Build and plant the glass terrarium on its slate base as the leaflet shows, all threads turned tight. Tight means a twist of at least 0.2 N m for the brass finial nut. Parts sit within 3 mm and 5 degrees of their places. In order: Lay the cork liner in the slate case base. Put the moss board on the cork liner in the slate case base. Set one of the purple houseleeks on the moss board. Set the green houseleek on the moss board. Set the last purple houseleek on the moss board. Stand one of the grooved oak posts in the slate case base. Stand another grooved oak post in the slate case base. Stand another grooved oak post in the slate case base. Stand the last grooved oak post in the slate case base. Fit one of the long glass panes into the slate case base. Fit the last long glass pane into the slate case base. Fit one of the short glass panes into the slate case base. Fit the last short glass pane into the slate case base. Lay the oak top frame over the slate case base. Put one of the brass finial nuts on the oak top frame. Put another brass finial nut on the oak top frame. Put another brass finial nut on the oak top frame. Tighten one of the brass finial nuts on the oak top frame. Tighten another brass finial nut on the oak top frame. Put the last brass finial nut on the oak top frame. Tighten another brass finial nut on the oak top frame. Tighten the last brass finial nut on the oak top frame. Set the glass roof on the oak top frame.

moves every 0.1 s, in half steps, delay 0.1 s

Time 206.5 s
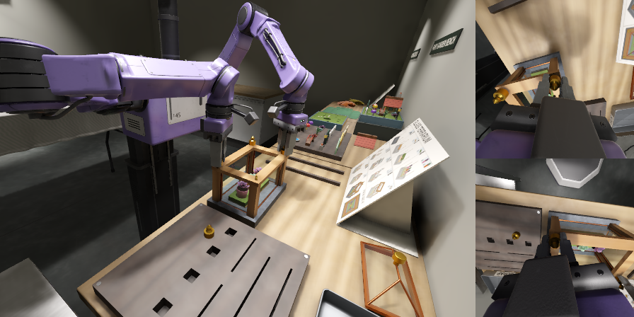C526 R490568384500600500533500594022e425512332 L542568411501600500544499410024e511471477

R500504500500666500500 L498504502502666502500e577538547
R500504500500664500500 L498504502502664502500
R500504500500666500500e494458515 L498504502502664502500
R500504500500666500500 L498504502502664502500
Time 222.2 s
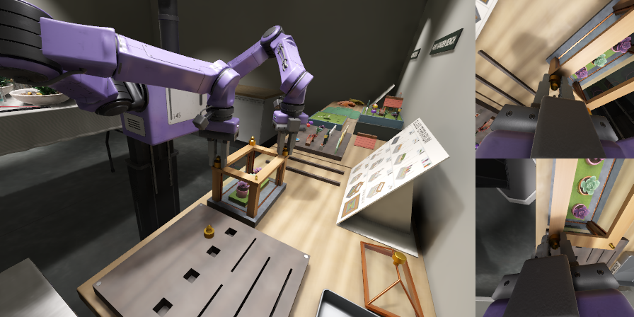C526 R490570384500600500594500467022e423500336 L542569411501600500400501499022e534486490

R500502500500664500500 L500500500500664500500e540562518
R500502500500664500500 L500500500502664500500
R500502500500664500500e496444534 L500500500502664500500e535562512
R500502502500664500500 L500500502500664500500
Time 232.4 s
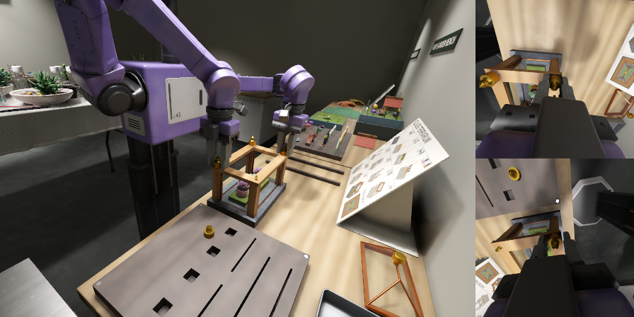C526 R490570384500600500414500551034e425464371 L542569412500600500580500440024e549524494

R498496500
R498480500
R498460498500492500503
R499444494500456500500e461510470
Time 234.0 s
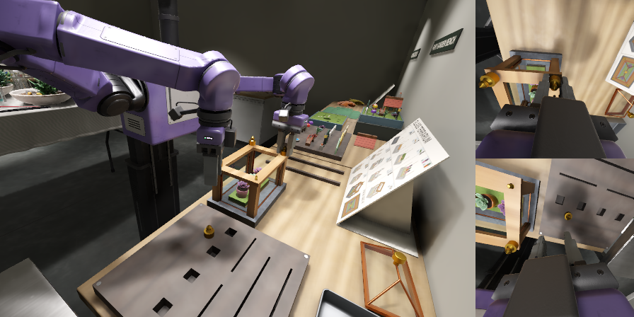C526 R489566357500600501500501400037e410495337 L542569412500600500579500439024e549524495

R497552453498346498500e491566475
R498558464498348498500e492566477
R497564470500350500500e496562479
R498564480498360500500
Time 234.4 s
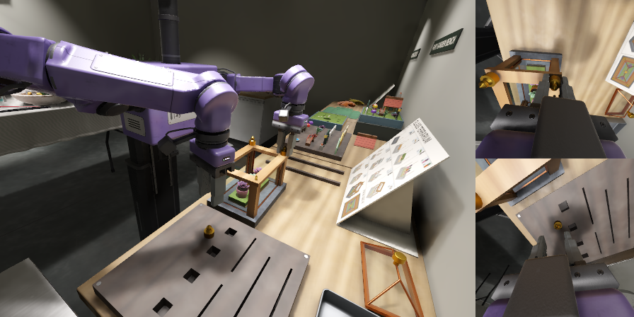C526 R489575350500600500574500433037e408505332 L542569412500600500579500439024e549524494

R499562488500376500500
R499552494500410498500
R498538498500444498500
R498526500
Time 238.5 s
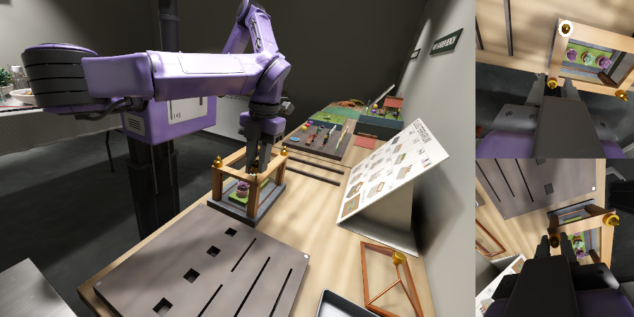C526 R515563368500600499418500558024e438513335 L522558423500600500460500408038e507464495

R502512500 L474502515498348500500e504498519
L478506516500348502500e491496509
L480510514500348502500e461488492
L483514508500350500500e430482474
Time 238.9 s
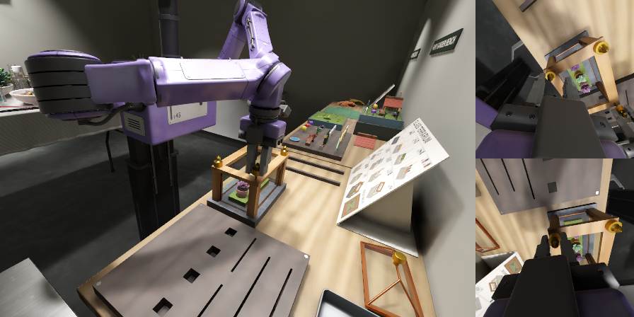C526 R516565368500600499414500552024e439515335 L518559426500600500540500408038e505462497

L485518506500354500500e417482463
L492528503500374500500e428488456
L498538502500400500500e448496456
L502542502500438500500
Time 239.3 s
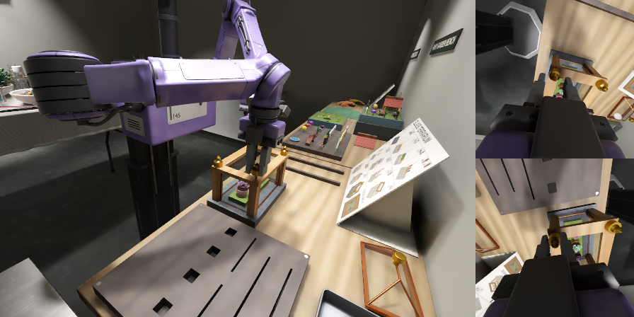C526 R515565368500600499414500552024e439515335 L516562427500600500592500462038e494459493

L502538502
L500528502
L500516500
L500508500
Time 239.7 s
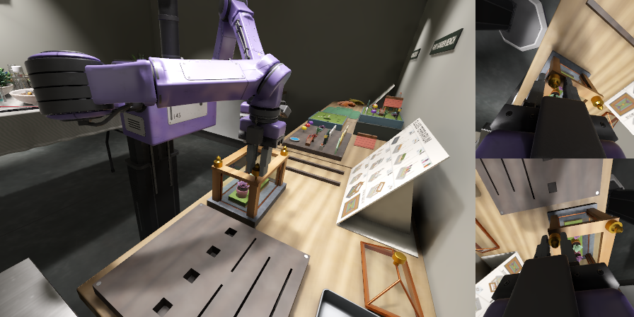C526 R516565368500600499414500552024e439515335 L516568427500600500598500481038e490460487

L500504500500500500500
hold
hold
hold
R500502500 L498498502
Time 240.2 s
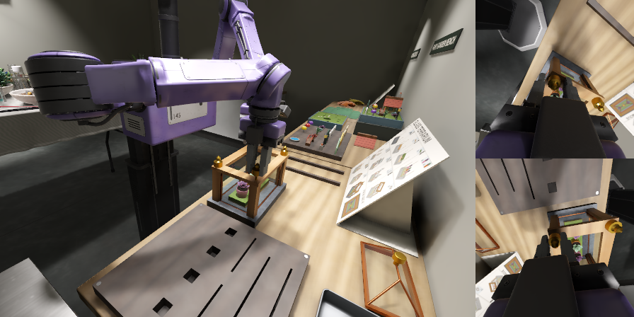C526 R516565368500600499414500552024e439515335 L516569427500600500598500481038e491460486

R502506500e502512498 L500496502
R502512500e504516498
R502516500e500520496 L500498500500500500462
R500518500
R500518500
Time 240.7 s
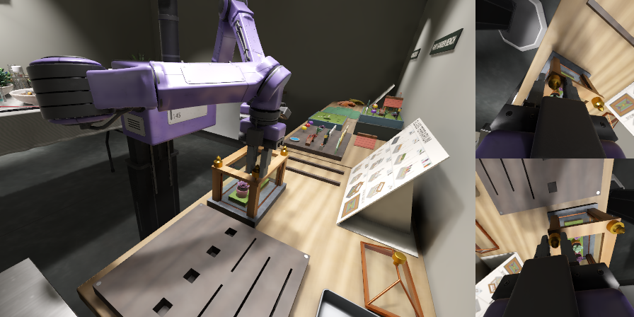C526 R516566368500600499414500552024e439517335 L516568427500600500598500481032e491460487

hold
hold
hold
hold
hold
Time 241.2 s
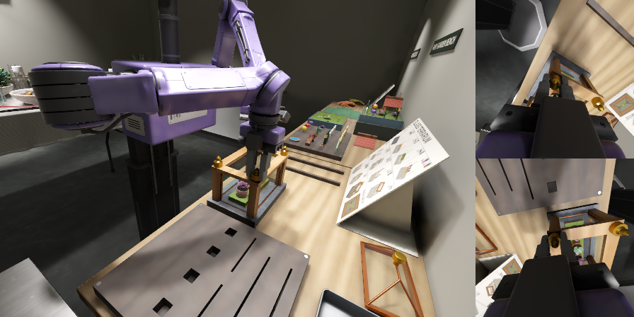C526 R516568368500600500414500552024e439518335 L516568427500600500598500481022e491460486

R500504500500524500500
R500504500500554500500 L500500500500504500500
R500504500500596500500e498476504 L500502500500524500500
R500504500500628500500 L500502500500552500500
R500504500500650500500 L498502500500594500500
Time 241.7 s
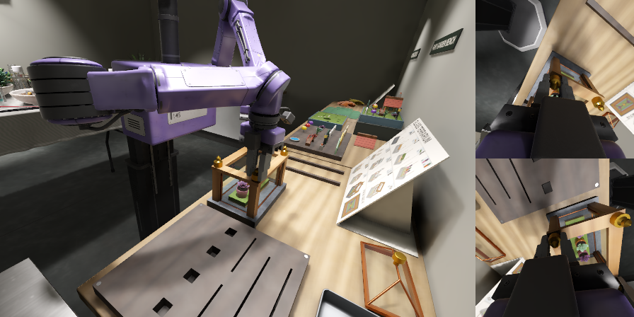C526 R516568368500600500428500569024e439516335 L516568427500600500598500478022e491460487

R500504500500660500500e493458507 L498502500500628500500e575514534
R500504500500664500500 L498502500500650500500
R500504500500664500500 L498502500500660502500e600530543
R500504500500666500500 L498502500500664502500
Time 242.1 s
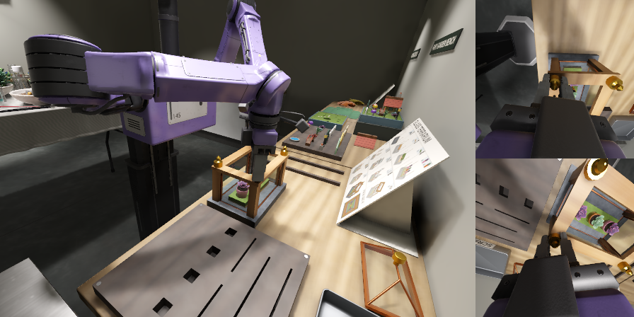C526 R516568368500600500502500600024e438510336 L516568427501600500569500428022e500462491

R500504500500666500500e496454516 L498502500500664502500e600546539
R500504500500666500500 L498504500500664502500
R500504500500664500500 L498504500502664502500e595558534
R500504500500664500500 L498502502502666500500
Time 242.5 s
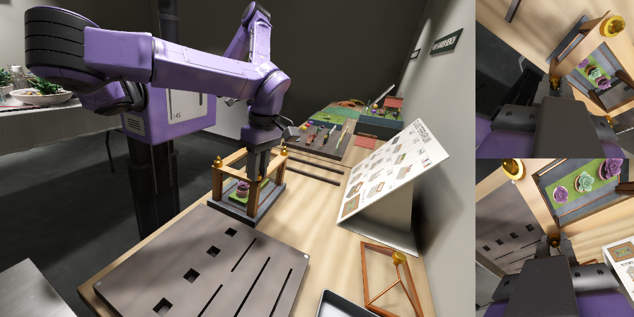C526 R516568368500600500579500561024e438502339 L516568427501600500488500401022e515467497

R500504500500664500500e501450526 L498502502502666500500e584568527
R500504500500666500500 L498502502502666500500
R500504500500666500500e505450533 L498504502502664500500e573572518
R500504500500666500500 L498504502502664500500
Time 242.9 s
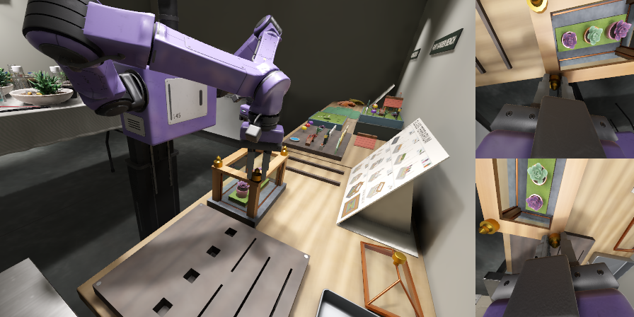C526 R516568368500600500597500477024e438494343 L516568427501600500415500447022e528477502

R500504500500666500500 L498504502502664500500
R500504500500664500500e509444551 L500504502502666500500e551570510
R500504500500664500500 L500504502502666500500
R500504500500666500500e512448560 L500504502502666500500e544572507
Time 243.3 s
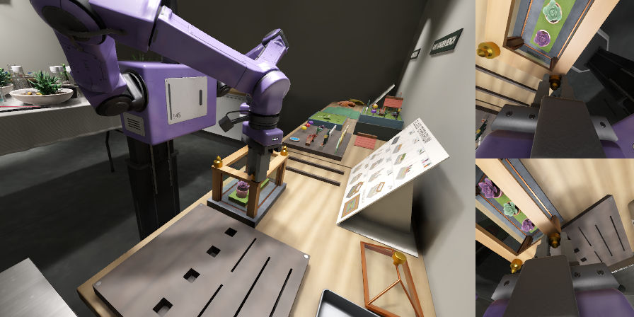C526 R516568368500600500543500410024e439485350 L516568427501600500405501532022e537487504

R500504500500666500500 L500504502500664500500
R500506500500666500500 L500504502500664500500e534570502
R500506500500664500500 L500504502500664500500
R500506500500664500500e520460579 L500504500502666500500e526568499
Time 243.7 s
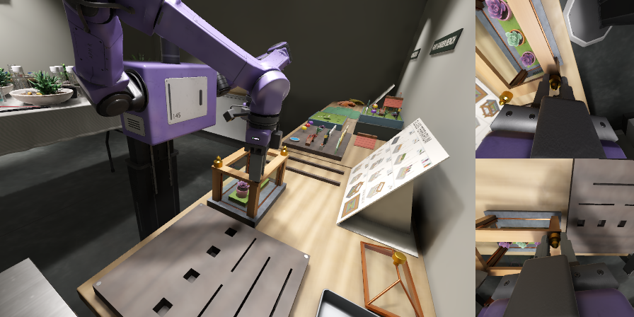C526 R516568368500600500457500410024e441476360 L516568427500600500466501594022e543498505

R500506500500666500500 L500504500502666500500
R500506500500666500500 L500504500502666500500e521566494
R500506500500666500500 L500504500500664500500
R500506500500664500500e525482583 L500504500500664500500e517566496
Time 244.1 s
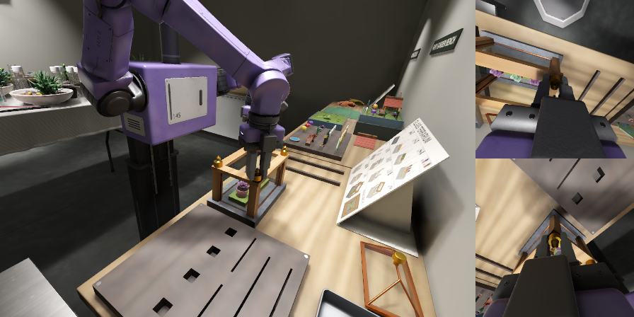C526 R516568368500600500403500477024e444470373 L516568427500600500552500585022e547508505

R500506500500664500500 L500504500500664500500
R500506500500666500500 L500504500500666500500e511566491
R500506500500662500500 L500504500500666500500
R500506500500640500500 L500504500500666500500e507568491
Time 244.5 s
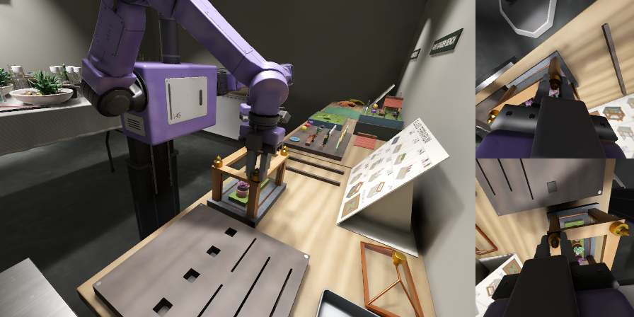C526 R516568368500600500421500561024e448468386 L516569427500600500599500514022e549517504

R500506500500612500500 L500504500500662500500
R500506500500572500500 L500504500500640500500
L498504500500612500500e501548492
L498504500500572500500
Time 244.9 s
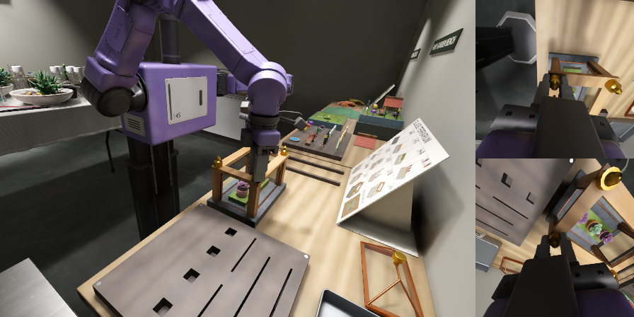C526 R516568368500600500477500597024e451468396 L516569427500600500574500433022e550527502

hold
hold
hold
hold
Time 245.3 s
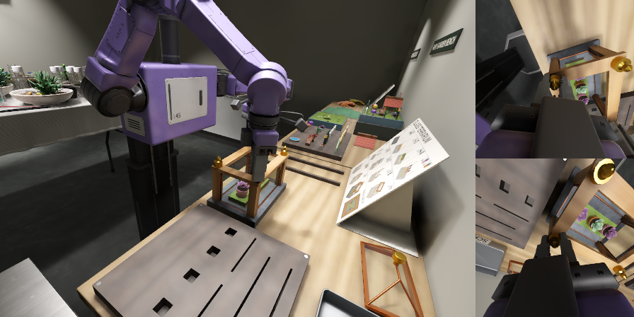C526 R516568368500600500483500599024e451468397 L516569427500600500551500414022e550530502

hold
R500506500500474500510 L498502500500476500512
R500506500500446500500 L498502500500446500500
R500504500500404500500e485496448 L500502500500404500500e499466508
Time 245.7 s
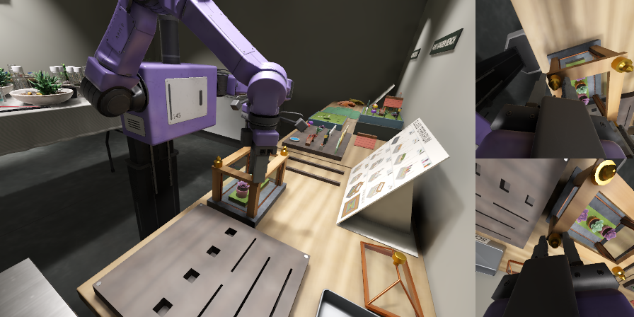C526 R516569368500600500478500597034e451468396 L516569427500600500554500416034e550530502

R500500500500372500500 L500500500500372500500
R498498500500350500500 L500500500500352500500e497446510
R500500498500340500500 L500498500500342500500
R500498498500338500500 L500498500500338500500e493440509
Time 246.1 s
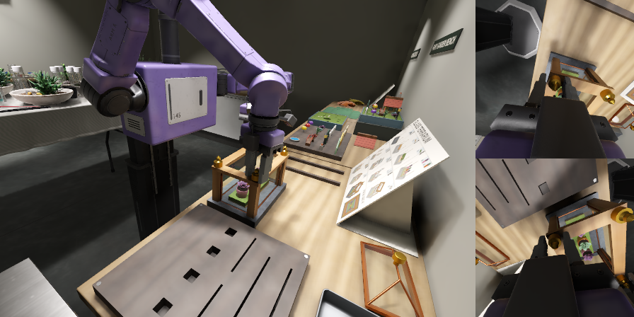C526 R516569368500600500422500562034e448468388 L516569427500600500595500468034e550524503

R500500498500338500500e475518413 L500500500500336500500
R500500500500338500500 L500500500500336500500
R500500500500338500500 L500500500500336500500e485440504
R500500500500336500500 L500498500500336500500
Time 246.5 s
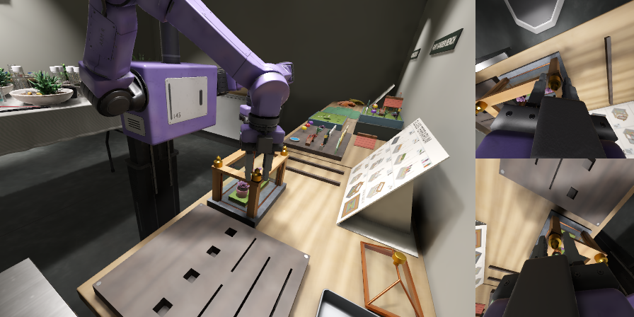C526 R516569368500600500402500478034e445470374 L516569427500600500584500554034e549514504

R500500500500336500500e479542417 L500498500500336500500e482440502
R500500500500338500500 L500498500500338500500
R500500498500338498500 L500500500500338500500e478442500
R500500498500338498500 L500500500500338500500
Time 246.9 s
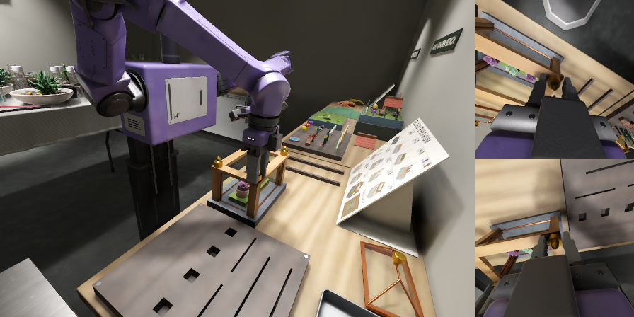C526 R516569368500600500456500410034e441476361 L516569427500600500511500599034e546504505

R500500498500338500500e487556434 L500500500500336500500e470440497
R500500500500338500500 L500500500500336500500
R502500500500338500500 L500498500500336500500e462438494
R502500500500336500500 L500498500500336500500
